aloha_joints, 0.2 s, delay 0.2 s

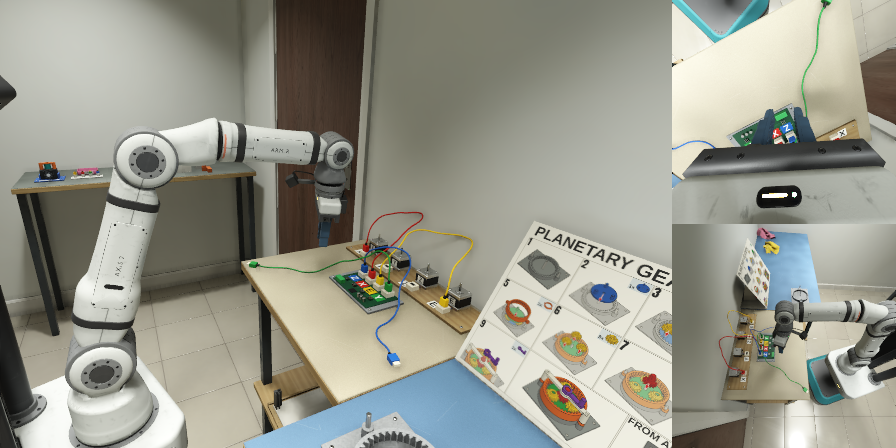R joints 18 12 84 10 84 18, 537 -118 132, 4 16 -99, 60 78 15, 28. Torso joints 204. Camera -80 -744 495, 68 64 -35, 70 -72 4
[0.318, 0.213, 1.473, 0.168, 1.472, 0.317, 0.25, 0.204]

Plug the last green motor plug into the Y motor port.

[0.221, 0.301, 1.499, 0.445, 1.766, 0.666, 0.25, 0.204]
